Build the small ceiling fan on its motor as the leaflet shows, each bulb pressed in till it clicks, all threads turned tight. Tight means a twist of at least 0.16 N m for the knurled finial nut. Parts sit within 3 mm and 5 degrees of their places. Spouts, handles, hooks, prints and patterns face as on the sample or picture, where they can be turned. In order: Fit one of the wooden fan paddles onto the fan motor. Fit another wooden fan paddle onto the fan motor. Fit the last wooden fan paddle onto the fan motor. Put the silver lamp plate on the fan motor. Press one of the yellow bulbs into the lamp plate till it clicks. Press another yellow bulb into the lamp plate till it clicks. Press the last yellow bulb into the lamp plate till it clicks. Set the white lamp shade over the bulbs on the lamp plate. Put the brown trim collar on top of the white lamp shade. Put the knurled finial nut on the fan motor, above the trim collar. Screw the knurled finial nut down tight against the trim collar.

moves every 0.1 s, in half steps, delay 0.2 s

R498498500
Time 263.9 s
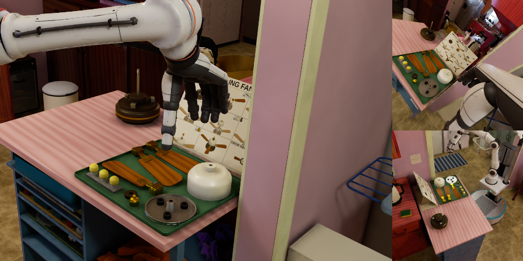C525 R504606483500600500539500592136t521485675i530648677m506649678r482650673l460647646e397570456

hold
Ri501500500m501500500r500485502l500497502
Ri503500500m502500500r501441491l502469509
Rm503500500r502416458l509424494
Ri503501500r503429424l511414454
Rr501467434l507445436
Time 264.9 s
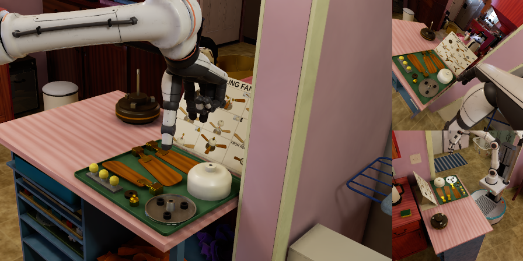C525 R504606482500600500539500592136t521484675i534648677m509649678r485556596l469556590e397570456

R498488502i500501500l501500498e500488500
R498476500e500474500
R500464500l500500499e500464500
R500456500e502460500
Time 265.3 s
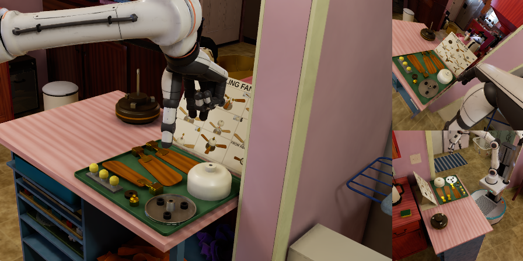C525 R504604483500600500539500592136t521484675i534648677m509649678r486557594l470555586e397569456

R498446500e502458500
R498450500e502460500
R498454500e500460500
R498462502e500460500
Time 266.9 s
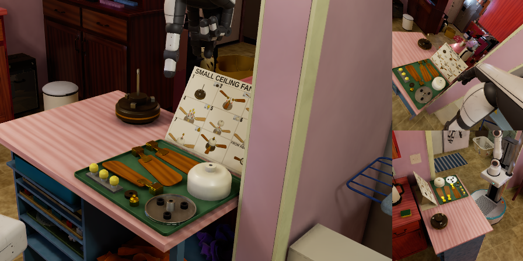C525 R504567483500600500539500592136t521484675i534649677m509649678r486557593l470555585e397533456

R498478500e496468500
hold
hold
hold
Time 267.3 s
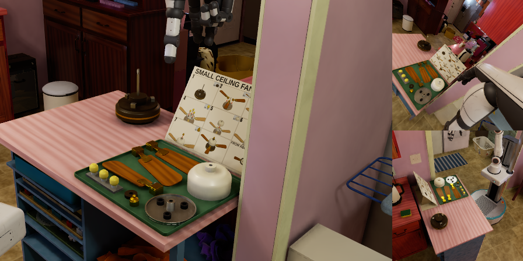C525 R504561483500600500539500592136t521484675i534649677m509649678r486557593l470555585e397524456

hold
hold
hold
B504504500
B510511500
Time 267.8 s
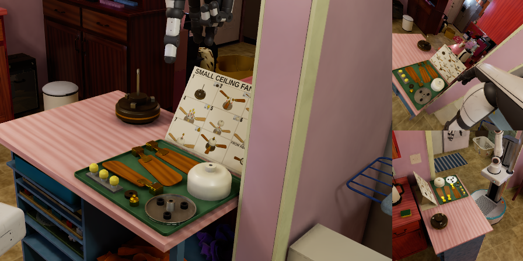C525 R504561483500600500539500592136t521484675i534649677m509649678r486557593l470555585e397525456

B518518499
B524525499
B530532499
B535538499
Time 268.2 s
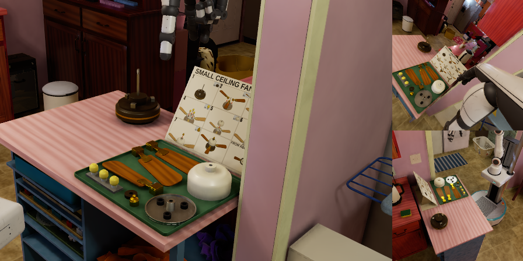C525 R501561491500600500539500592136t521484675i534649677m509649678r486557593l470555585e392525465

B540541499
B542544499
B545547499
B546549499
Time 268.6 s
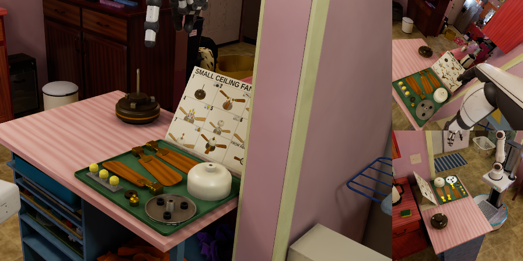C525 R491561513500600500539500592136t521484675i534649677m509649678r486557593l470555585e383525487

B545548499
B545547499
B542543499
B538540499
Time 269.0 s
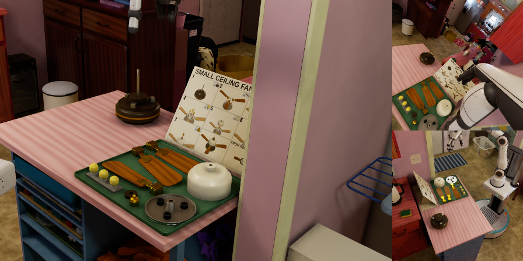C525 R480561537500600500540500592136t521484675i534649677m509649678r486557593l470555585e374525508

B533535499
B528529499
B523523499
B516517500
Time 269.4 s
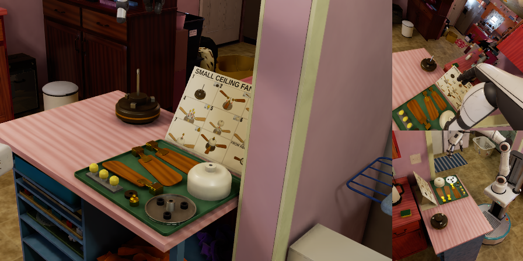C525 R471561558500600499540501592136t521484675i534649677m509649678r486557594l470555585e364525530

B508509500
hold
hold
hold
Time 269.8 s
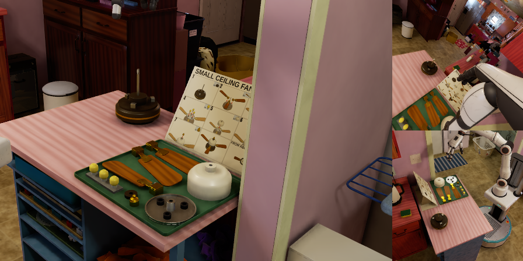C525 R468561566500600499540501592136t521484675i534649677m509649678r486557594l470555585e360525540

hold
hold
R500506500500506500500t500505501i500492501m500495500
R500514498500514500500t500510501i500486501m500489500
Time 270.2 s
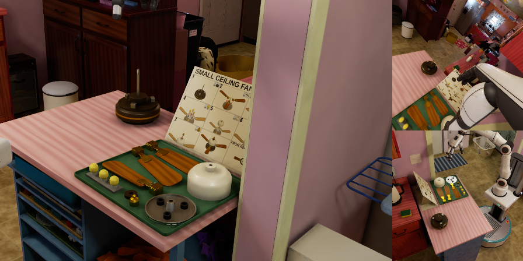C525 R468561565500600500540500592136t521484675i534649677m509649678r486557594l470555585e360525540

R502524496500522500500t500511501i500486501m500488500
R503532494500530500500t500513500i500489500m500488500
R505536492500534500500t500512500i500489500m500488500
R505538492500538498500t500512500i500489500m500488500
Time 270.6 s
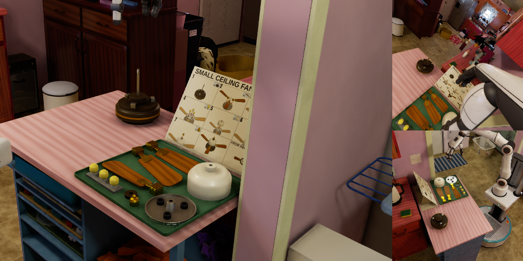C525 R469565565499600500552501586119t522495677i534634678m509638678r486557594l470555585e356524540

R505538492500536498500t500513500i500489500m500488500
R505540492500538498500t500512500i500489500m500488500
R505538492500538500500t500511500i500489500m500488500
R505540494500536500500t500510500i500488500m500488500
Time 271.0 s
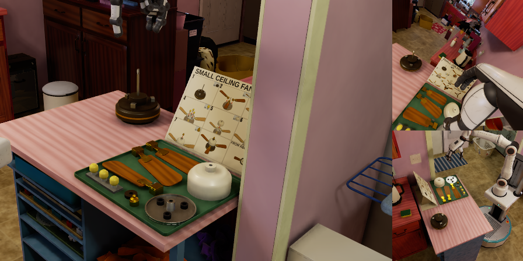C525 R470574563499600500573501568089t522511677i534620678m509622678r486557594l470555585e348523541

R505538494498536498500t500510500i500488500m500488500
R505540492498536498500t500509500i500487500m500488500
R505538492498536498500t500509500i500494500m500489500
R505538492500536498500t500509500i500495500m500495500
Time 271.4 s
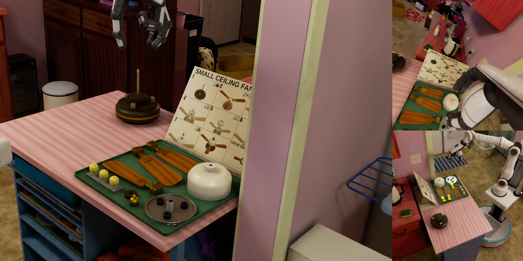C525 R472583562499600501590501544060t522524677i534605678m509607678r486557594l470555585e342523541

R505538492500538498500t500501500i500497500
R507538493498536500500t501513497i499491498m500493498r500500497l500500497
R507540495498536500500t500502500i500500499m500498500r500500501l501500500
R507542493498538500500t500508499i500497499m500496499r500500499l500500499
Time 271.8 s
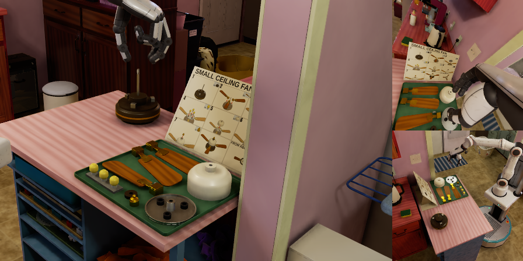C525 R473592560499600502598500518046t522532677i534597678m509600678r486557593l470555585e338523540

R505540492500536500500t501515497i499494499m500493498r500501497l501501497
R505540492500536500500t499498501i500502501m500502501r500500501l500500501
R505540492498538498500
R505538492498536500500l500500502
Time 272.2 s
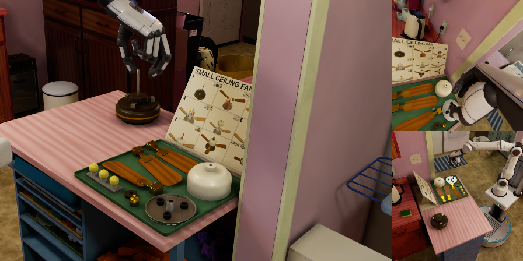C525 R475601558499600503599501490024t522546674i533591677m509592676r486558591l470556582e339523540

R507538493498536500500
R507540493498536500500i500501500
R505540492498536500500
R505540492500538500500
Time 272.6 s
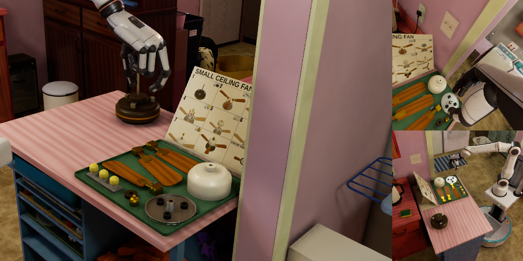C525 R476610556501600503591500459041t521535677i534597678m509598678r486557594l470556584e345523541

R507538495500538500500
R507538495498536500500
R505540492498536500500
R505540492500536500500
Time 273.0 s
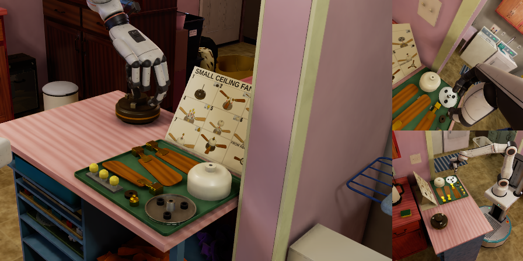C525 R478619555502600503576500435041t521535677i534598678m509598678r486557594l470556584e353524543

R507538493500536500500
R507540495500536500500
R505540494500536500500
R505538492498536500500
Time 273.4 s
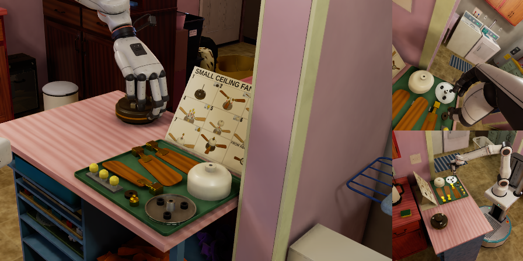C525 R479628553503600503555501416041t521535677i534598678m509598678r486557594l470556584e363526547

R505540492498538500500
R507538495500536500500
R505538494500534500500
R505538492500536500500
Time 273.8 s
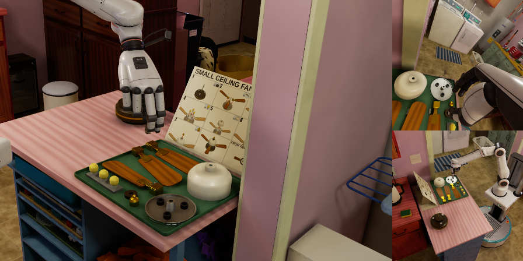C525 R481636552504600501532500405041t521535677i534598678m509598678r486557594l470556584e372528550

R505538492500536500500
R505538492500536500500
R505538492500536500500
R507538493500536500500
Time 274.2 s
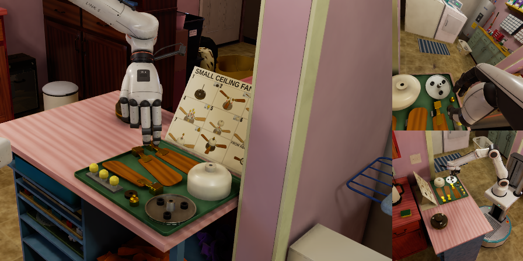C525 R483646550504600500501500400041t521535677i534598678m509598678r486557594l470556584e386535555

R507538495500536500500
R505538494500536500500
R505538492500536498500
R505540492500536498500
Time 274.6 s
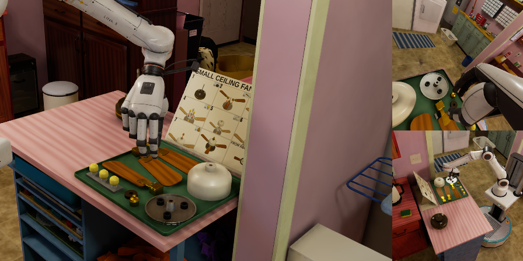C525 R484654549504600499476500403041t521535677i534598678m509598678r486557594l470556584e395541557

R505538492500534500500
R505536494500534500500
R505534492500534500500
R505532492500532500500
